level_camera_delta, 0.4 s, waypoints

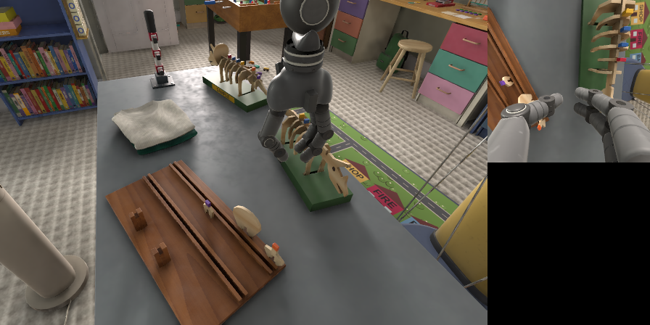R 106 339 412, 7 100 3, 96 -7 26, 20, tips 0 -22 176, 15 20 178, -15 20 178. Camera 500, 1 67 74, 100 -2 0

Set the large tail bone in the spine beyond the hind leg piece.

R470538373499558504501t500500500i500500500m500500500
